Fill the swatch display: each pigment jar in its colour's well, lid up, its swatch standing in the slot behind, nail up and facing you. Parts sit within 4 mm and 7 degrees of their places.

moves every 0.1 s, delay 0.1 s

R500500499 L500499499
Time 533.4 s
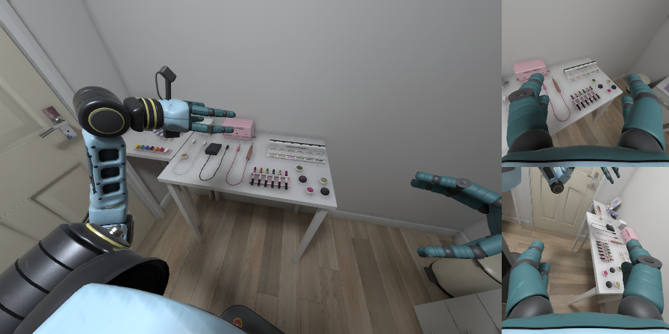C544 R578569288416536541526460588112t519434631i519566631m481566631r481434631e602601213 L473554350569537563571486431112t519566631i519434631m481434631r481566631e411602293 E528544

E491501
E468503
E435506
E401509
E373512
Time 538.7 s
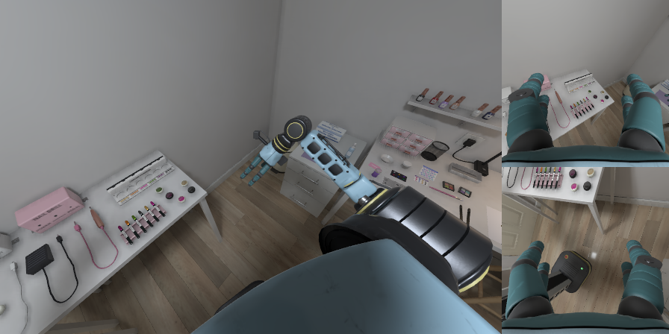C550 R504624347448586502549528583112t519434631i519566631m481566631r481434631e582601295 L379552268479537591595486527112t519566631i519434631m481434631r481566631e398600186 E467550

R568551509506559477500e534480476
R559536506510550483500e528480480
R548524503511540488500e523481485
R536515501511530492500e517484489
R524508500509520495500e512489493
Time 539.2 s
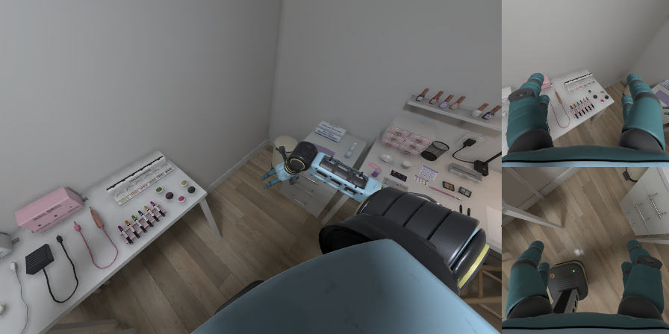C550 R529643351487593533596504527112t519434631i519566631m481566631r481434631e595594285 L379552268479537591595486527112t519566631i519434631m481434631r481566631e398600186 E467550

R513504500e507493496
hold
R503500499
hold
hold
hold
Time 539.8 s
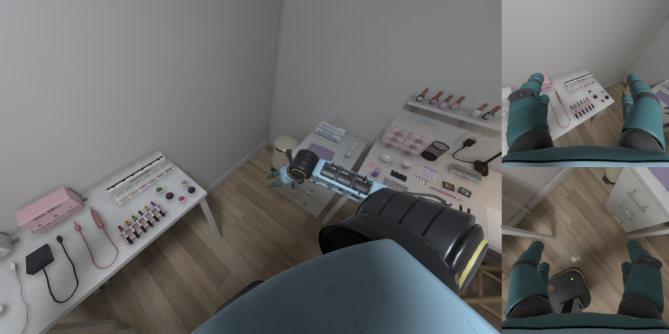C550 R534644352494591540599500514112t519434631i519566631m481566631r481434631e598591283 L379552268479537591595486527112t519566631i519434631m481434631r481566631e398600186 E467550

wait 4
B501501501
R501499498 B504504506
B509511515
B516519526
B523528536
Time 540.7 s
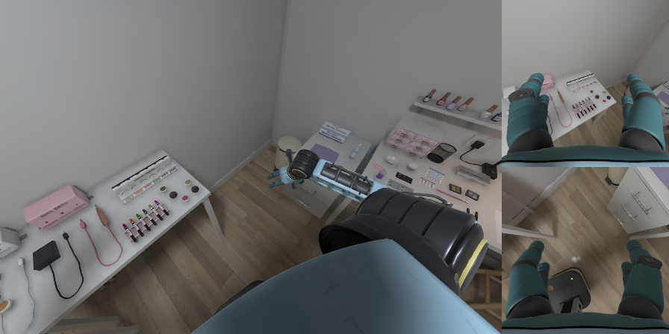C550 R534644352494591540599500514112t519434631i519566631m481566631r481434631e598591282 L379551268479537591595486528112t519566631i519434631m481434631r481566631e397600187 E467550

B528535545
B532541553
B536546560
R500499499 B540551566
B542555570
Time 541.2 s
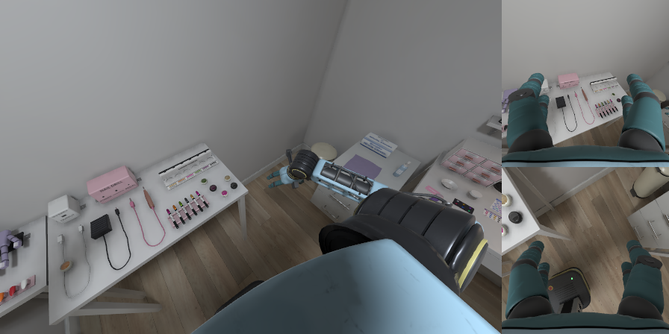C550 R534644351494591540599500514112t519434631i519566631m481566631r481434631e598591283 L379552268479537591595486528112t519566631i519434631m481434631r481566631e397600186 E467550

B543557572
B543557573
B543556573
B542555571
B540552567
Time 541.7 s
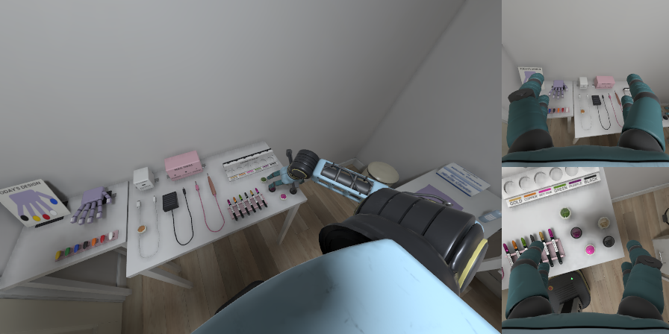C550 R535644351495591540599500514112t519434631i519566631m481566631r481434631e599591283 L379552268479537591595486527112t519566631i519434631m481434631r481566631e399600186 E467550

B536548561
B533542554
B528536547
B523529538
B517521528
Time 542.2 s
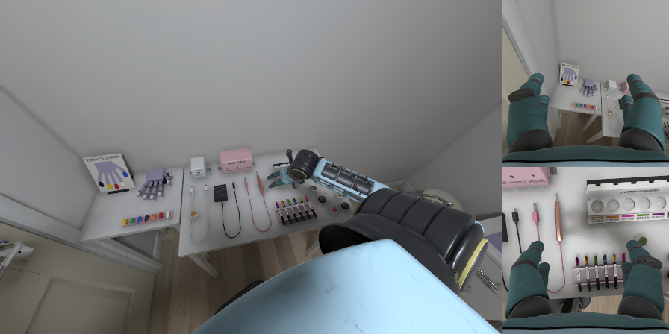C550 R535644351495591540599499514112t519434631i519566631m481566631r481434631e600591283 L380552268480537591595485527112t519566631i519434631m481434631r481566631e400600186 E467550

B512513518
hold
hold
hold
hold
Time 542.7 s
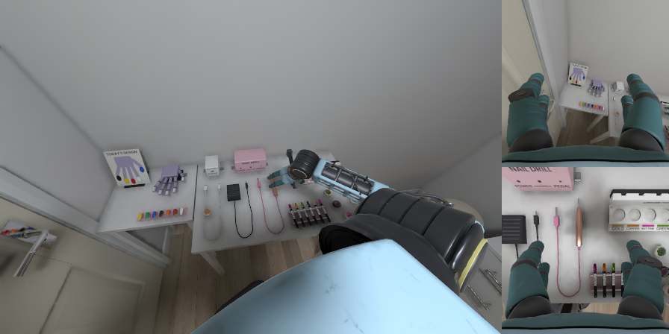C550 R535644351495591540599500514112t519434631i519566631m481566631r481434631e599591283 L380552268479537591595486527112t519566631i519434631m481434631r481566631e398600186 E467550

hold
hold
hold
hold
hold
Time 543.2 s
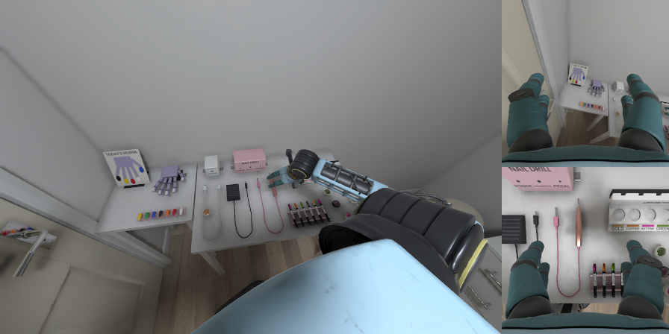C550 R535644351495591540599500514112t519434631i519566631m481566631r481434631e599591283 L379552268479537591595486527112t519566631i519434631m481434631r481566631e398600186 E467550

R489503496498500501500t500501500i500499500m500499500r500501500
R475507493496499502500t500506502i500491503m500491503r500509503
R461510491494499503500t500504500i500496500m500496500r500504500
R454512489493499503500t500508503i500487504m500487504r500513504
R451513488492499504500t500502499i500499499m500499499r500501499
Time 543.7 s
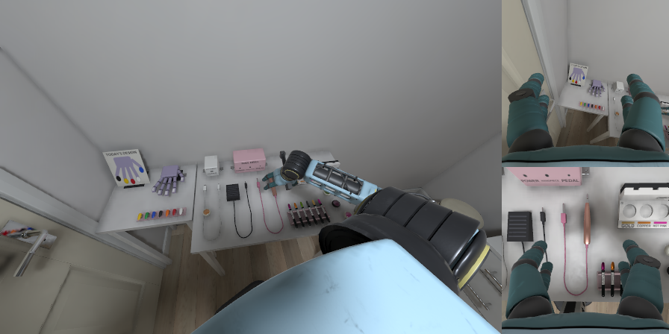C550 R527647350493593536599502515106t519439632i519561632m481561632r481439633e595594286 L379552268479537591595486528112t519566631i519434631m481434631r481566631e398600186 E467550

R451514487493499504500t500502499i500499499m500499499r500501499
R451513487494499504500
R450513487495499504500t500502499i500500498m500500498r500500498e463522509
R450513487496499505500t500504500i500498499m500498499r500502499
R450514487497499505500i500497499m500497499r500503499
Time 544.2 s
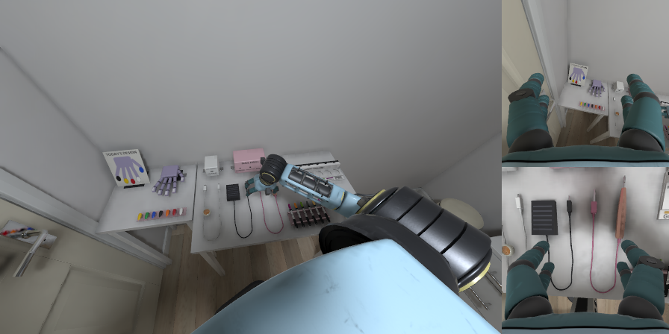C550 R505653345488595527598508515099t519443631i519558631m481558631r481442631e578606292 L379552268479537591595486528112t519566631i519434631m481434631r481566631e398600186 E467550

R450514487498499505500t500504500i500496500m500496500r500504500
R450514487498499505500t500504500i500495500m500495500r500505500
R451514487498499505500t500504500i500495500m500495500r500505500
R451514487498499505500t500504500i500495500m500495500r500505500
R451514487498499504500t500504500i500495500m500495500r500505500e463509501
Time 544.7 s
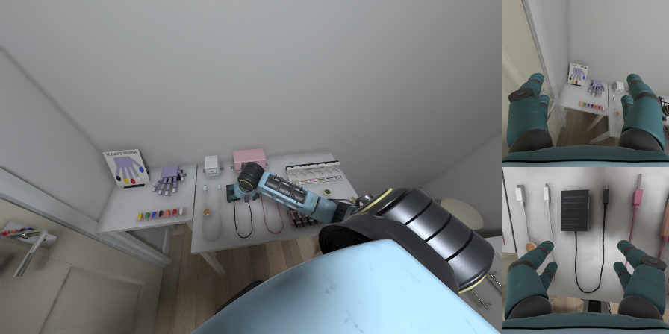C550 R487658340482595524598514516088t519448631i519552631m481552631r481448631e566612292 L379552268479537591595486528112t519566631i519434631m481434631r481566631e398600186 E467550

R451513487499499504500t500504500i500495500m500495500r500505500
R451513487499498504500t500504500i500495500m500495500r500505500
R451513487499498504500t500504500i500495500m500495500r500505500
R451514486498498504500t500504500i500495500m500495500r500505500
R452513487498498504500t500504500i500495500m500495500r500505500
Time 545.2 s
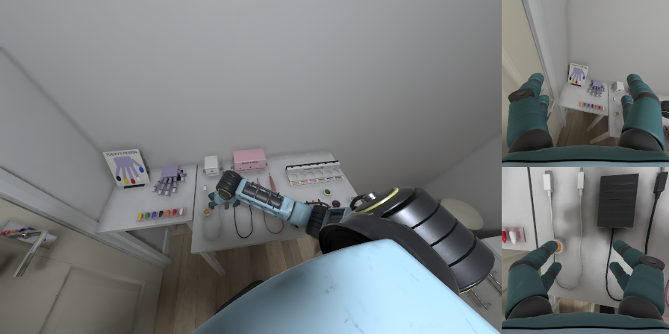C550 R465665335477595521596520518074t519455631i519545631m481545631r481455631e547616291 L379552268479537591595486528112t519566631i519434631m481434631r481566631e399600186 E467550

R455512488499498503500t500504500i500495500m500495500r500505500
R462510490499498503500t500504500i500495500m500495500r500505500e469498500
R474507492t500501500i500498500m500498500r500502500e480498501
Rt500508499i500487499m500487499r500513499
Rt500503500i500498500m500499500r500501500
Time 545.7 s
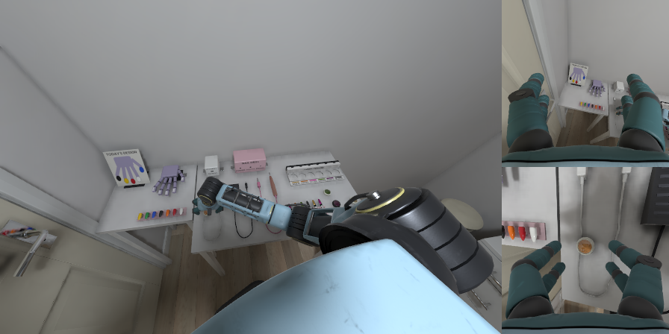C550 R451669331474595519595523519063t519460631i519539631m481539631r481461631e536615291 L379552268479537591595485528112t519566631i519434631m481434631r481566631e399600186 E467550

Rt500507499i500489499m500489499r500511499
Rt500498500i500504500m500504500r500496500
Rt500498500
hold
hold
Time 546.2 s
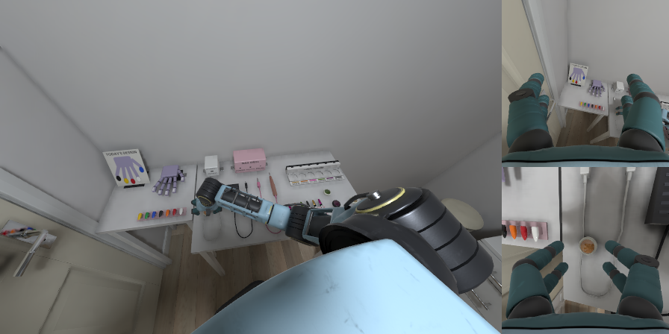C550 R450669331473594519595523520059t519462631i519537631m481537631r481463631e536615291 L379552268479537591595486527112t519566631i519434631m481434631r481566631e399600186 E467550

R502500501
hold
hold
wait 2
R501501500499500498500t500503500i500496500m500496500r500504500
R500503501497499495500
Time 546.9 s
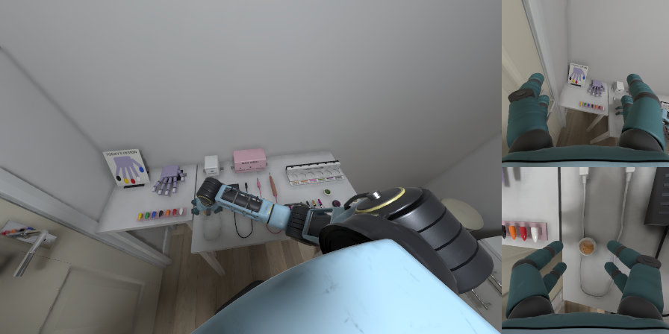C550 R450669332473595519595523519060t519462631i519538631m481538631r481462631e536615291 L379552268479537591595486527112t519566631i519434631m481434631r481566631e398600186 E467550

R499505501495499493500t500502500i500498500m500498500r500502500
R498506502495499492500t500503500i500496500m500496500r500504500
R498505502495499492500t500502500i500498500m500498500r500502500
R498505502495499492500t500503500i500496500m500496500r500504500
R498505501494499492500t500505500i500495500m500495500r500505500
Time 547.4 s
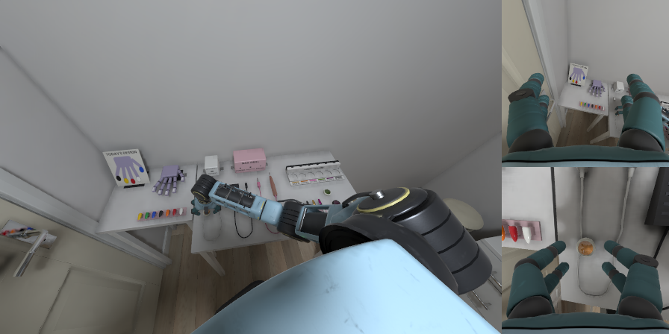C550 R450671332483598512597514520052t519466631i519533631m481533631r481467631e529612294 L379552268479537591595486528112t519566631i519434631m481434631r481566631e399600186 E467550

R498505501494499492500t500505500i500495500m500495500r500505500
R498505502495499492500t500505500i500495500m500495500r500505500
R498506502495499492500t500505500i500495500m500495500r500505500
R498507502495499492500t500505500i500495500m500495500r500505500
R499509501495499493500t500502499
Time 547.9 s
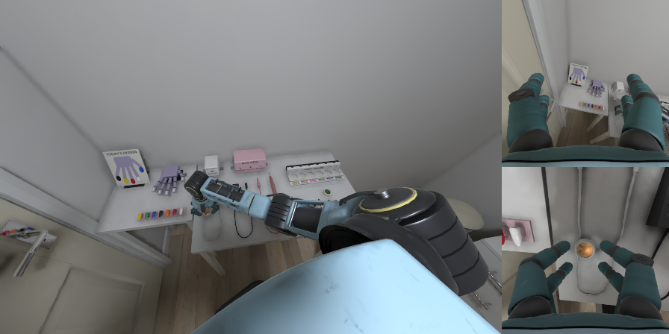C550 R449674333493600505598506520039t519472631i519527631m481527631r481473631e522609296 L379552268479537591595486528112t519566631i519434631m481434631r481566631e399600186 E467550

R499513501496499494500t500502499i500496499m500496499r500504499
R500516501t500502500
R501513500
hold
R502502499500500500500i500498500m500498500r500502500
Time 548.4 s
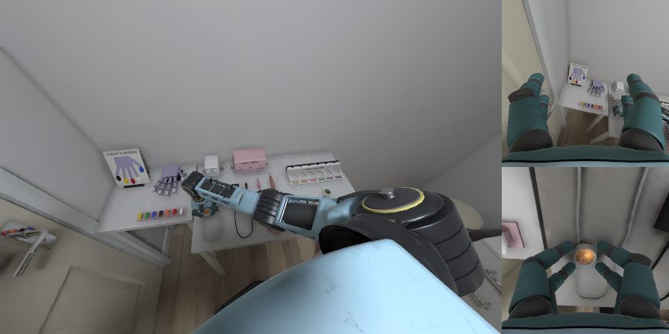C550 R448679333500600500598500521032t519476631i519523630m481523630r481477630e514604297 L379552268479537591595486528112t519566631i519434631m481434631r481566631e399600186 E467550

Rt500501500i500498500m500498500r500502500
Rt500505500i500497501m500497501r500503501
R501499500i500497501m500497501r500503501
Rt500504500i500497501m500497501r500503501
Rt500504500i500496500m500496500r500504500
Rt500504500i500495500m500495500r500505500
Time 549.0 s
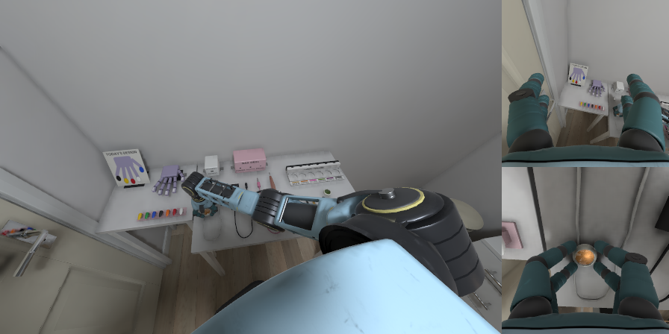C550 R448679333500600500598500521023t519481631i519519631m481519631r481481631e513603297 L379552268479537591595486527112t519566631i519434631m481434631r481566631e399600186 E467550

Rt500504500i500495500m500495500r500505500
Rt500504500i500495500m500495500r500505500
Rt500499500i500495500m500501500r500501500
Rt500502500i500497499m500496499r500503499
Rt500502499
